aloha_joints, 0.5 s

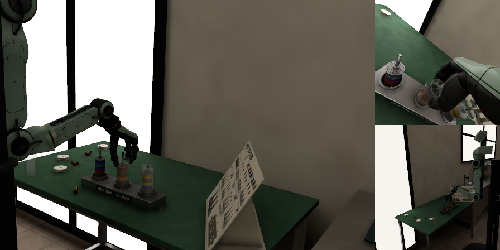R joints 23 -7 115 1 -69 -4, 503 -156 148, 2 -3 -100, 94 -34 3, 48, tips 19 20 148, 31 87 150, 8 87 150, -14 51 67. Torso joints 821. Base. Camera -893 -818 660, 94 27 -23, 29 -96 5
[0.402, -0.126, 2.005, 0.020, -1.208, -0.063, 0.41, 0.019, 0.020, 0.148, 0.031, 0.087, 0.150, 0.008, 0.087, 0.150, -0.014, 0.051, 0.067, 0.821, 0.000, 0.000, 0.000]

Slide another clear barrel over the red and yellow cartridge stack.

[0.402, -0.120, 2.035, 0.020, -1.244, -0.062, 0.50, 0.019, 0.014, 0.148, 0.031, 0.094, 0.150, 0.008, 0.094, 0.150, -0.014, 0.050, 0.068, 0.821, 0.000, 0.000, 0.000]
